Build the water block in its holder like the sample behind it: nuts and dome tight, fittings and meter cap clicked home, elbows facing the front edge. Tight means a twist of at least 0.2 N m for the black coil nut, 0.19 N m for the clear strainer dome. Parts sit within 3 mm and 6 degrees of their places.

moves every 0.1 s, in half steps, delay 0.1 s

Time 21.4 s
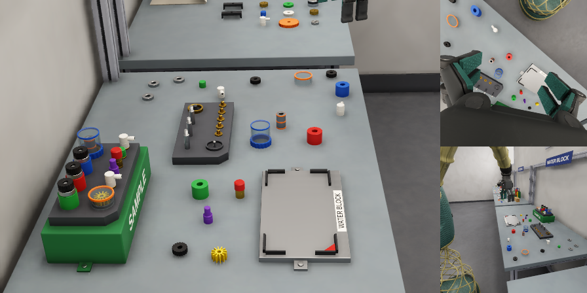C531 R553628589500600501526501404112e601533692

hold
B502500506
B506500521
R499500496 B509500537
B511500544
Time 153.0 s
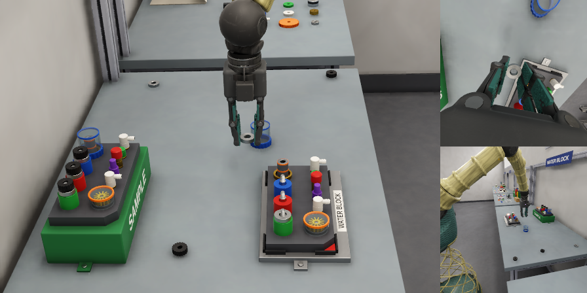C531 R506675545499600501600501494027e560547628

R542492382498502500500
R540494382
R538498393
R533500407e505512432
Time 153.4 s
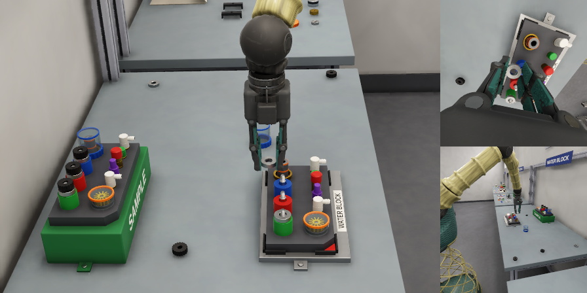C531 R514674523500600500600500494027e562547608

R523506435e499514453
R512510462e498512469
R505510483e497508485
R503508495500500500500
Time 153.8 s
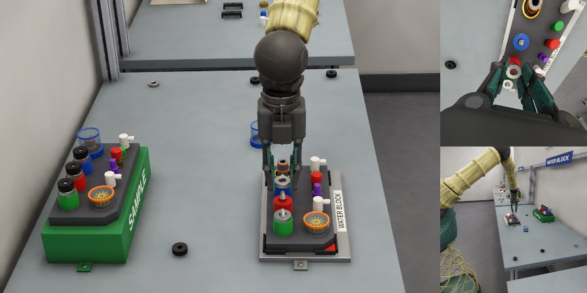C531 R517676513500600500600500494027e562550601

R500504500
R500504502
hold
hold
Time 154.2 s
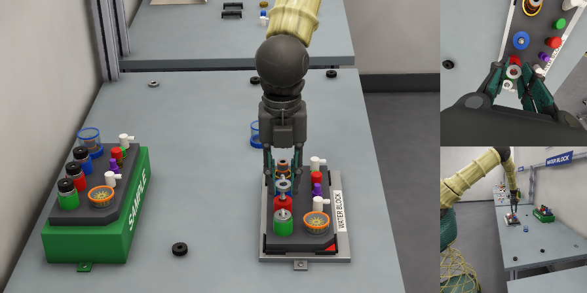C531 R517677513500600500600500494027e562550600

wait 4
R500500502
hold
R500500500
hold
hold
R500502500
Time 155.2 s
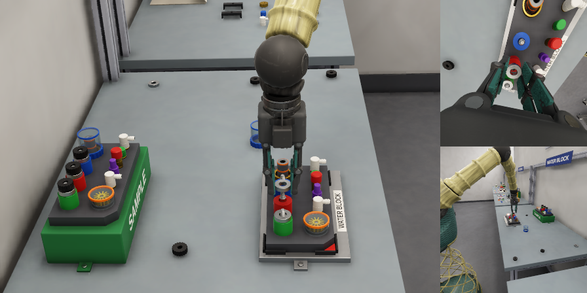C531 R517677513500600500600500494027e562550600

R500508500
R500516498
R500520498
R500524500
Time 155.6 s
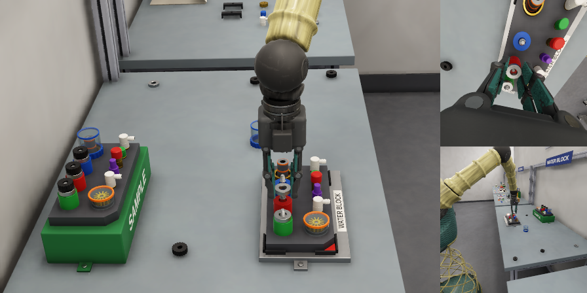C531 R517680513500600500600500494027e561552599

R500524502
R500518500
R500510500
R500504500
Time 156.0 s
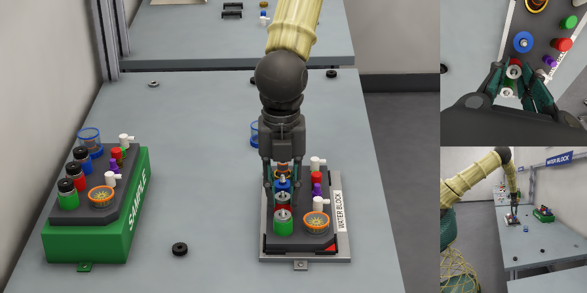C531 R517684513500600500600500494027e560553598

hold
hold
R500500500
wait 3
R500500500500500500510
R500500500500500500508
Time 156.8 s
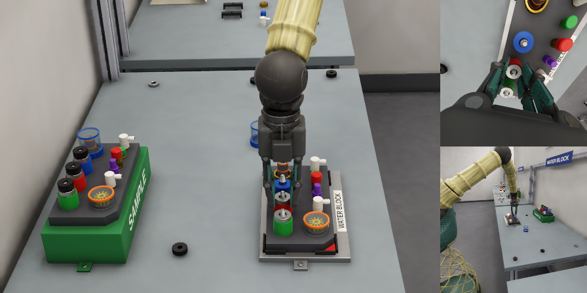C531 R517684513500600500600500494027e560553598

hold
hold
R500492498
R502474500
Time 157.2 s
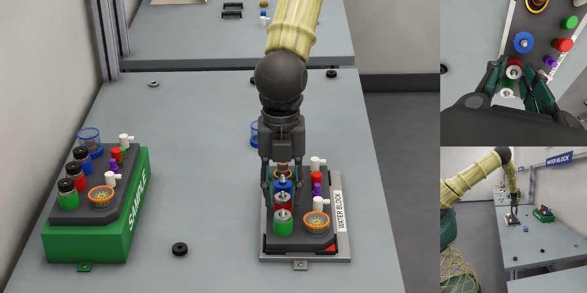C531 R517684513500600500600500494035e560553598

R498458508
R489454526
R475460552
R461474584
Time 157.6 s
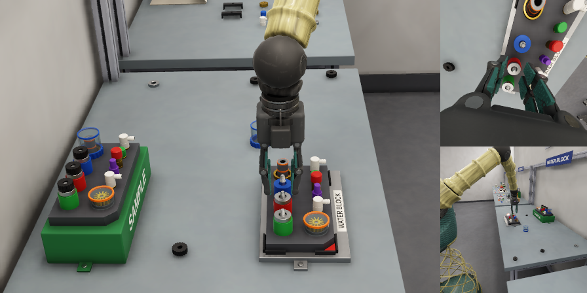C531 R515676517499600500600501494035e562548605

R450484606e488494589
R447490614e487500595
R446496616e490504590
R449498614e493506586
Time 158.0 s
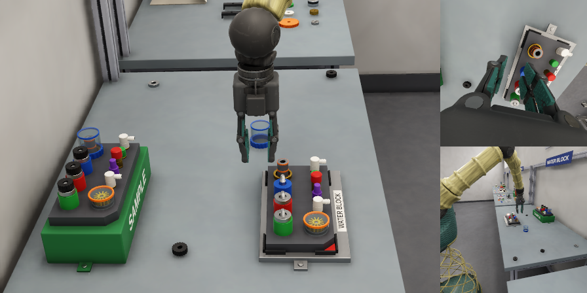C531 R504672540500600499600500494035e560548625

R447500614e495510585
R447502614e496512581
R446506616502500500513e497516577
R447506614e499518575
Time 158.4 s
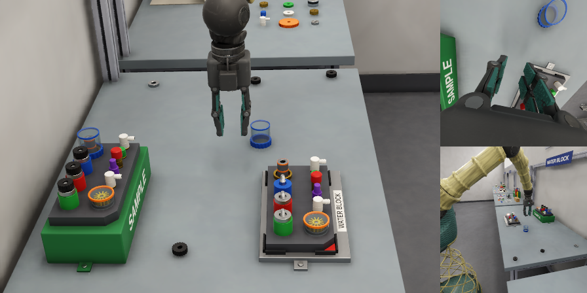C531 R491673569500600500600500494035e559550644

R447508614
R447506614
R447508614
R447510614e501530567
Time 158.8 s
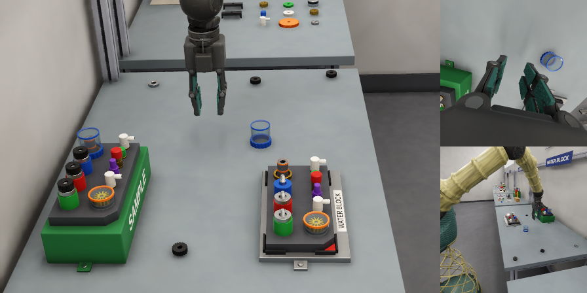C531 R480674591500600500600500494049e559555659

R447510614e499534567
R447510614e500534559
R447512614e500536553
R447514612
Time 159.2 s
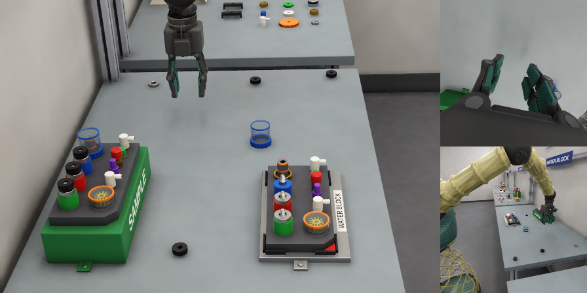C531 R468677616500600500600500494048e559564673

R447514612
R447516612
R447516614e495546536
R447518614e493550533
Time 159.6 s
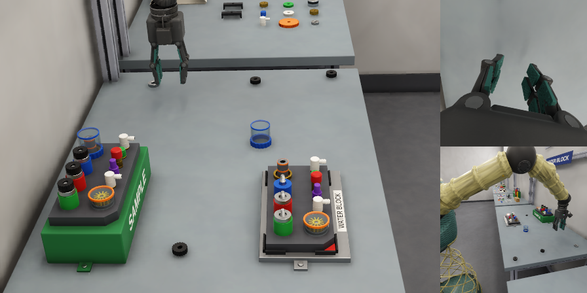C531 R457680641501600500600499494048e558573682

R450520608e489552524
R455520595
R462520576
R476518550
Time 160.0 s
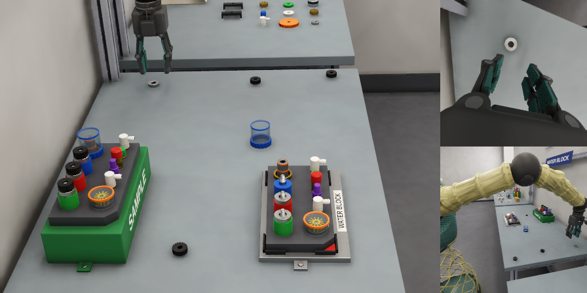C531 R446685664501600500600499494048e555584685

R487516526
R496512507
R500506498
R501502496
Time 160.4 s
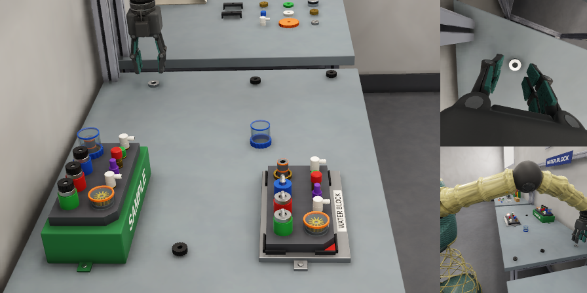C531 R443688669500600500600500494048e554587685

hold
R500500498
hold
hold
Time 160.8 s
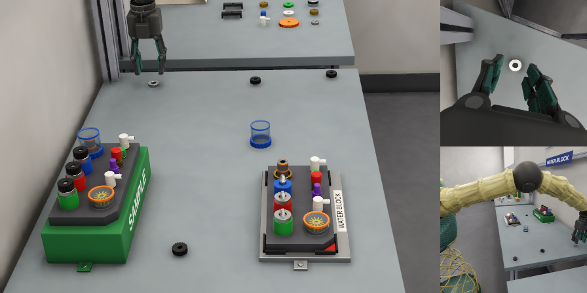C531 R443689669500600500600500494048e554587685

hold
R502498498
hold
R503496496
R503496496
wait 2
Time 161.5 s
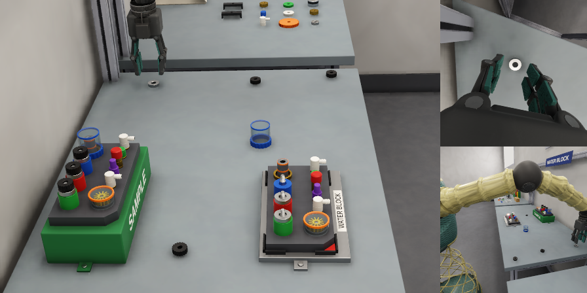C531 R443689669500600500600500494048e554586685

R504506499500500500493
R508516500
R506528499
R504534499
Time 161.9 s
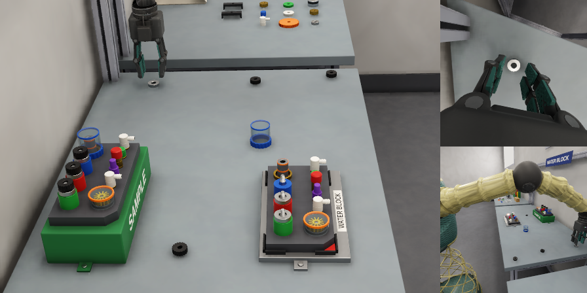C531 R444692669500600500600500494041e554588685

R502532498
R502524500
R500512498
R500504498500500502482
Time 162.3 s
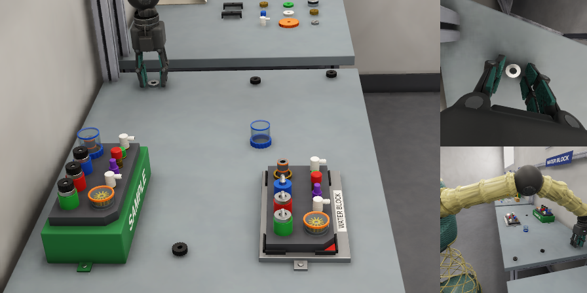C531 R444698669500600500600500494041e553590685

hold
R502498500500498500500
hold
hold
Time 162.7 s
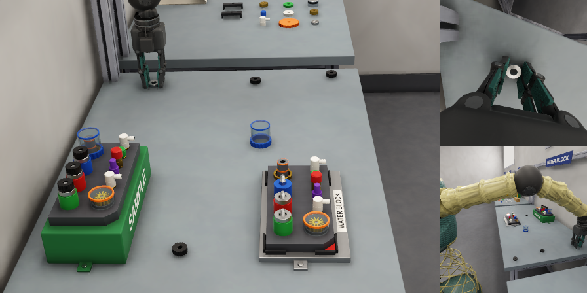C531 R444698669500600500600500495027e553590685

hold
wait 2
R509482484
R520466463
R536458430e516454501
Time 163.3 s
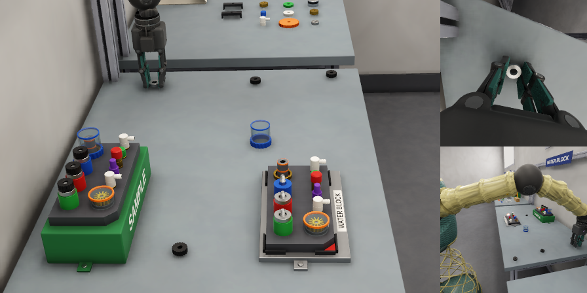C531 R446695666500600500600500495027e554587685

R552460402
R557464387
R560468381
R562472382e508452471
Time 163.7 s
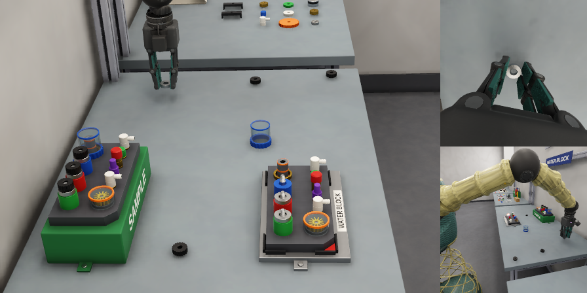C531 R458688643499600500600501495027e557573681

R559474385e506458469
R559478387e504458460
R559480385e503458454
R560480381e502460449
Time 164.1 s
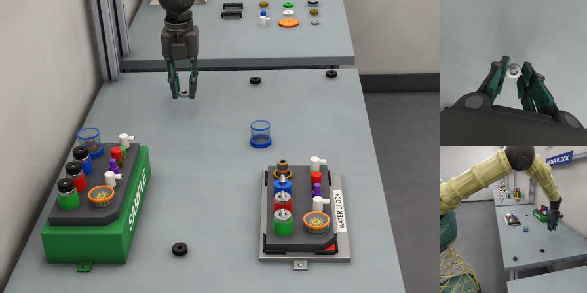C531 R471683618499600500600501495027e559564673

R560478381e501460443
R560480383e500462439
R559482385e500466437
R559482385e503468435
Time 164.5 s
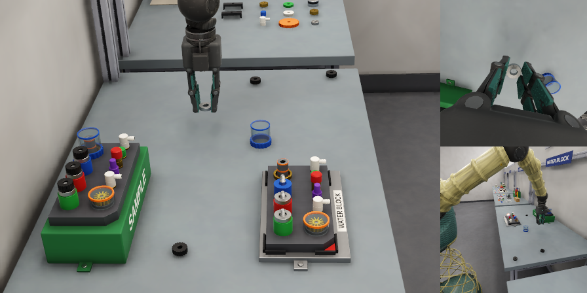C531 R484679593499600501600501495027e559555659

R559482385e503472431
R560484383498502500500e502474427
R560486383e503476423
R560488383e505478422
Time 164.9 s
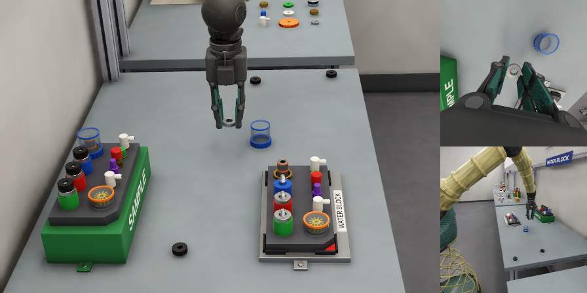C531 R497676568499600500600501494027e560548642

R559488385e506482420
R559490385e508486418
R559492387e509490416
R554496394e509494422
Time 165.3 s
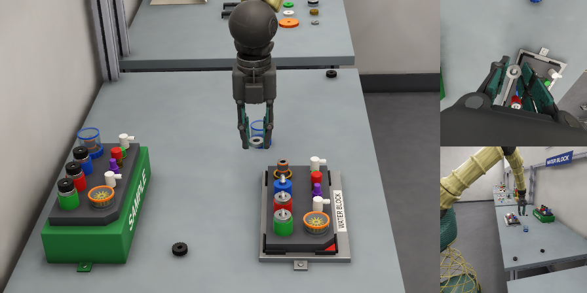C531 R510674542499600500600501494027e562545624

R547498409
R533506435
R520510461
R509510484
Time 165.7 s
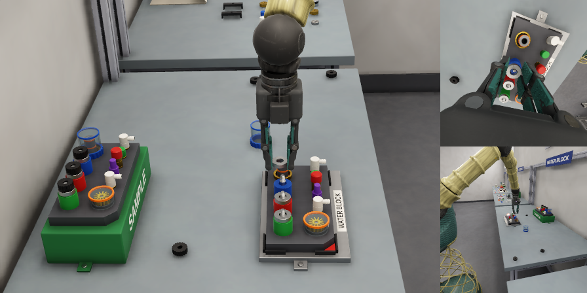C531 R518675527499600500600501494027e563545612

R503508496
R500506500
hold
hold
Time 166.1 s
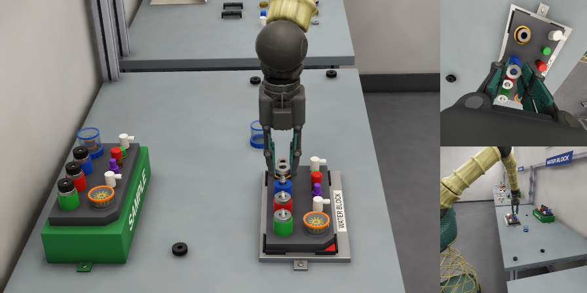C531 R518677527499600500600501494027e563545611

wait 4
R500502502
hold
hold
hold
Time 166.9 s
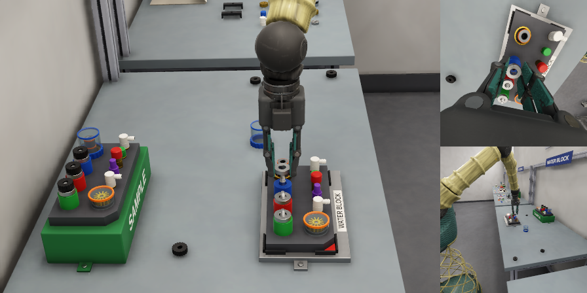C531 R518677527499600500600501494027e563545611

R500502500
R500508500
R500516500
R502520500
R502524500
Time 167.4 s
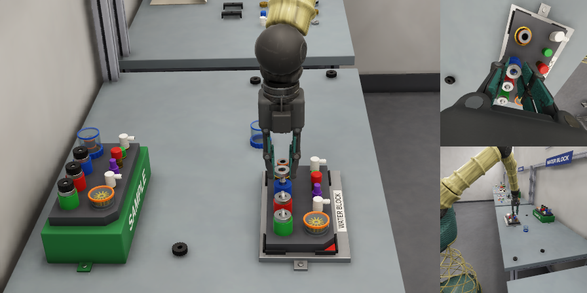C531 R518679527499600500600501494027e562547610

R500526500
R500520500
R500512502
R500506502
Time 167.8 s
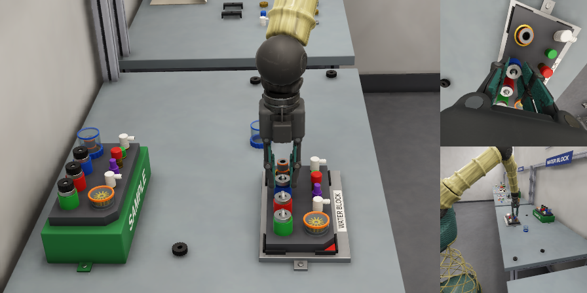C531 R518684527499600500600501494027e561549608

hold
hold
R500500500
hold
hold
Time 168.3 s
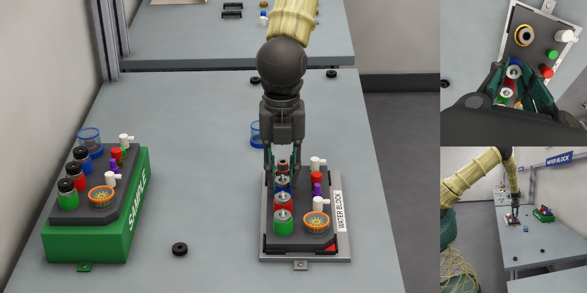C531 R518684527499600500600501494027e561549608

hold
R500500500500500500510
R500500500500500500508
hold
hold
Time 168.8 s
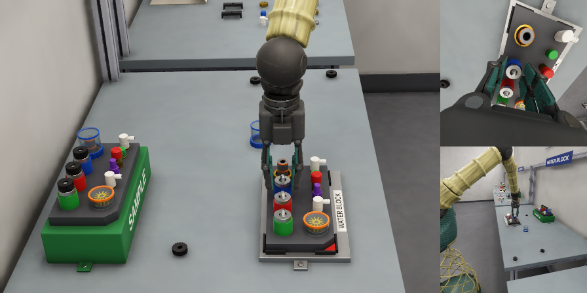C531 R518684527499600500600501494035e561549608

R500492500
R500472502
R494450499
R478432487500496498500
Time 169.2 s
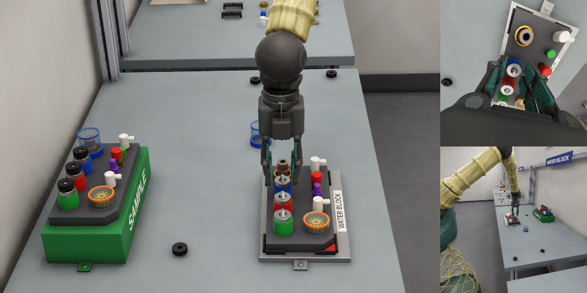C531 R517678527499600500600501494035e563546610

R453438468500490498500
R422464450502484500500
R402496438502480500500e460570457
R393520434500478500500
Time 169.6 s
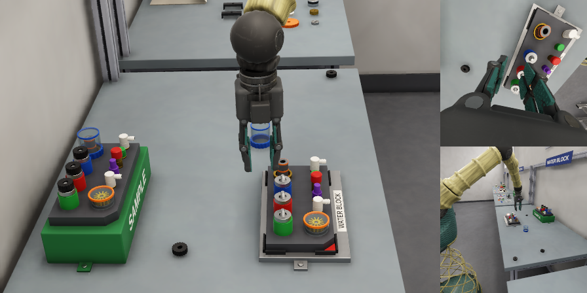C531 R502669517500600501600500505035e558553606

R394536436500478502510
R398546437500478502500
R404552438500480502500
R415558444500482502500
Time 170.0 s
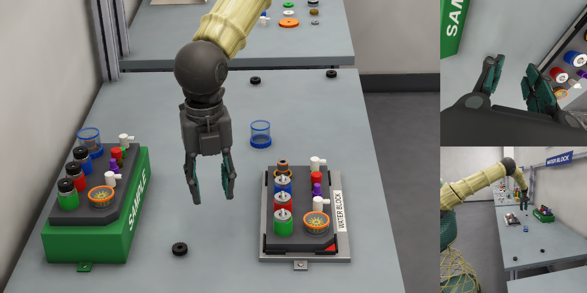C531 R480678504501600501598499521045e550577591

R433554456499486504500
R458544473499492504500
R480532488
R493522495498498502500
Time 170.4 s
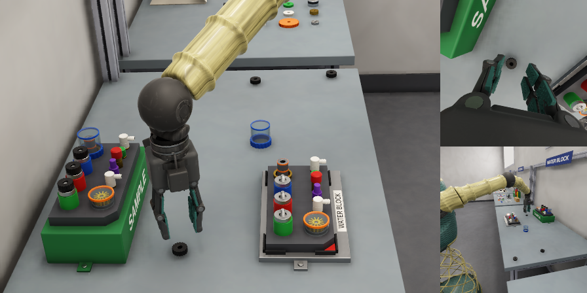C531 R470687497501600501596499527045e549593580

R498514498
hold
R500502500
hold
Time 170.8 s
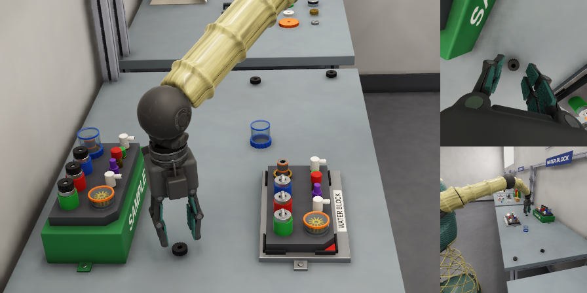C531 R470689497500600500596500528045e548595580

hold
hold
hold
R502506498500500500493
R502516498
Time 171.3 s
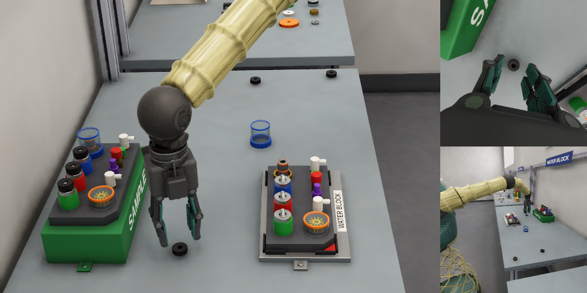C531 R470690497500600500596500528042e548595580

R500528500e496520501
R500534500e496524501
R502532500e496520497
R502524500e498512498
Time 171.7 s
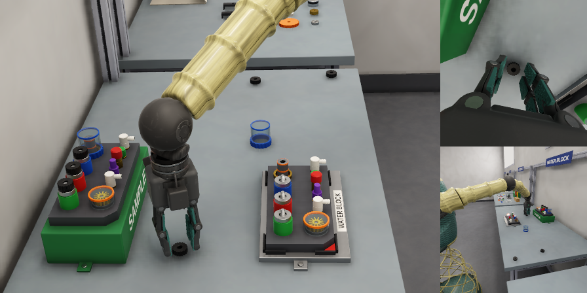C531 R470696497500600500596500528038e548599580

R500512500e498508498
R500506500500500502481e498504502
R500502500500498500500
hold
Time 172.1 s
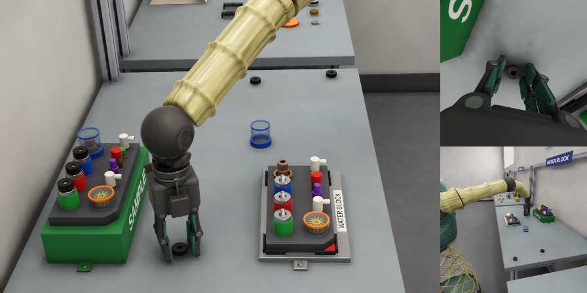C531 R470698497500600500596500529024e547601580

R500500498500498500500
hold
R502500500500500500494
hold
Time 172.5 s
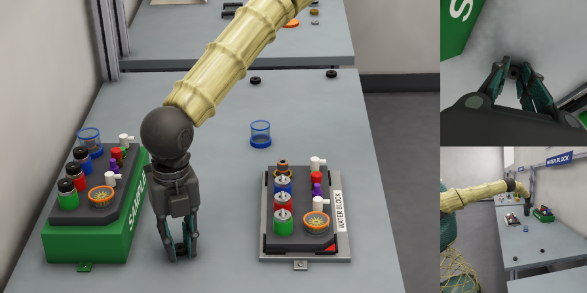C531 R470698497500600500596500529024e547601580

hold
hold
R510476500502492500500
R524454501502482500500
R553436502500462502500
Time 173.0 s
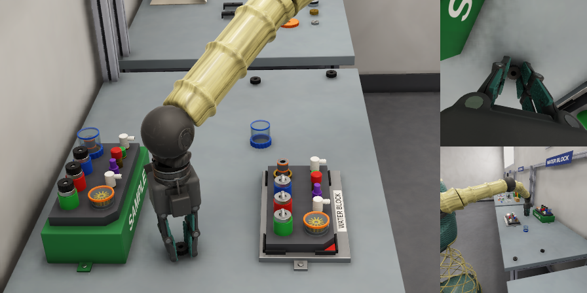C531 R471695497500600501594500533024e548595582

R581434504500442500500
R599434505500428498500
R607442507500420498500e508424561
R609450507500418498500e506438560
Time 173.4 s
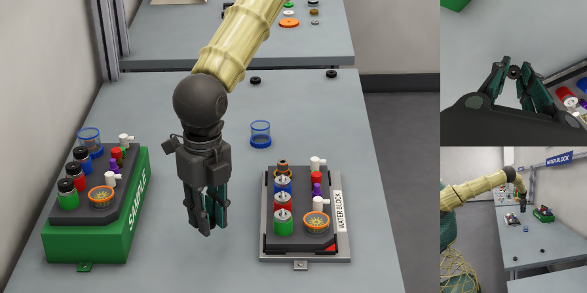C531 R489682498499600500570501571024e550576593

R605456507500420498500e506450552
R593470504500430498500
R577484503500444498500
R555500503501460496500
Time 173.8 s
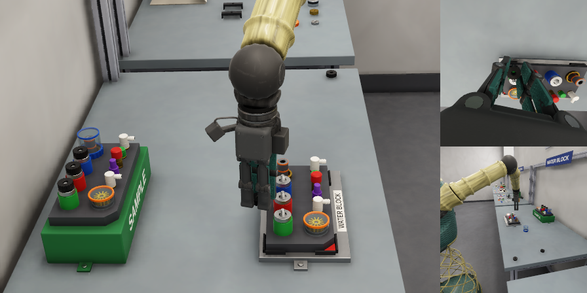C531 R510674500498600500522501598024e552566602

R530510502500476498500
R514514501500488498500
R504510499
R500506498
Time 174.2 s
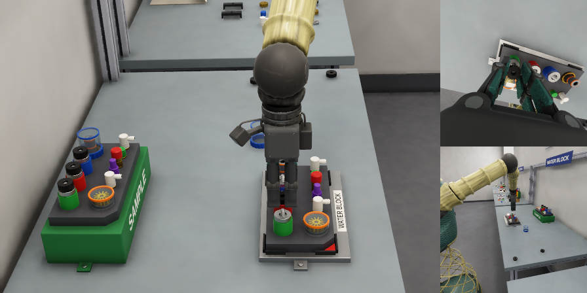C531 R516676500500600500506500600024e551567603

R500504500
hold
hold
hold
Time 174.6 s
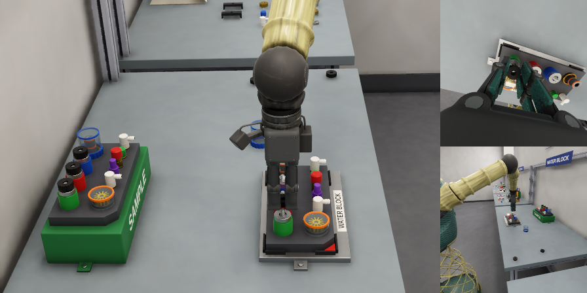C531 R516677500500600500506500600024e551567603

R498502498
R498506498500504500500
R498512500500516500500
R498512500500534500500
R500510500500562500500e512486482
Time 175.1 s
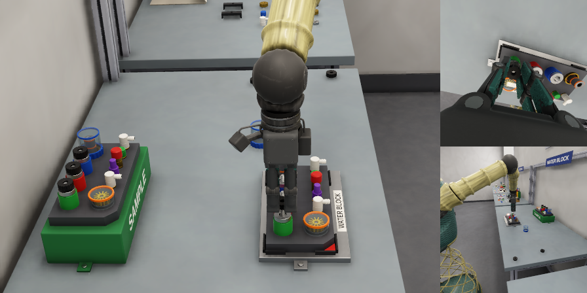C531 R516678500500600500515500599024e551567601

R500510500500588500500e517478475
R502510500502604500500e525472466
R500510500502612500500e530468461
R498508500502614500500e533466458
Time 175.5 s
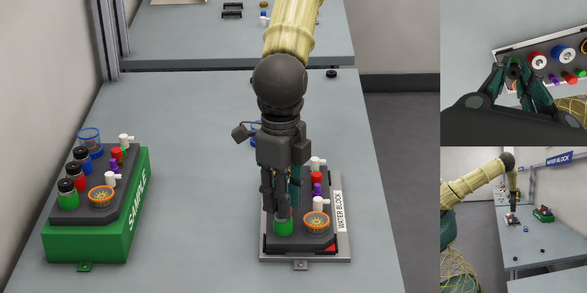C531 R516680500500600500574500567024e556561595

R500502502500614500500
R498502502500616500500
R498502502502616500500
R498502502502616498500
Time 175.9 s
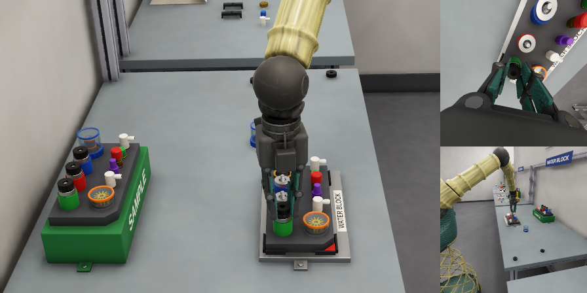C531 R516680500500600499599500487024e565553585

R498502502502614498500e543476447
R497502504502614500500
R497502504502616500500
R497504504502616500500
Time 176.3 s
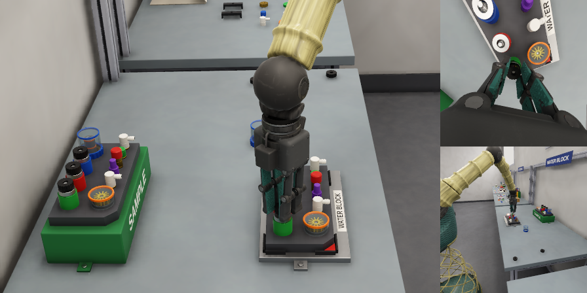C531 R516680500500600499554500416024e575548573

R497504504502614500500e546490442
R497504505502614500500
R497504505502614500500
R495504505502604500500
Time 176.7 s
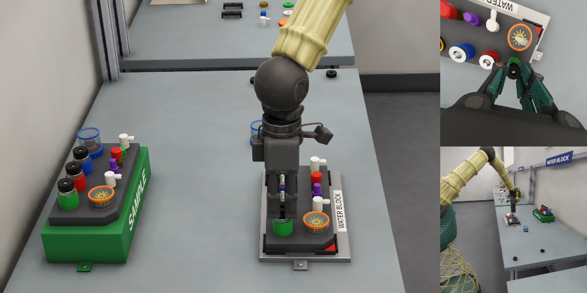C531 R516680499500600499471499404024e585546561

R495502505502594500500e535506458
R495502505502590500500e522506474
R495502505502588500500e509504485
R497504505502588500500e501502496
